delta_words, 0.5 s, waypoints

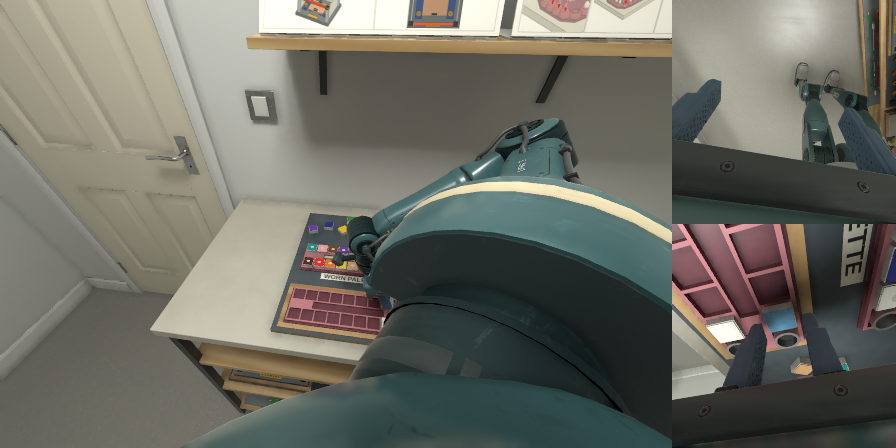R 123 540 348, 34 94 -4, 14 0 99, 35. L -466 234 -161, 0 100 0, 62 0 79, 110. Base. Head -52 41. Camera 590, 0 66 75, 100 0 0

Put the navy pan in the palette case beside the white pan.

R left 88 up 8 away 171 tipaway 1 tipleft 11 L right 0 B500500500
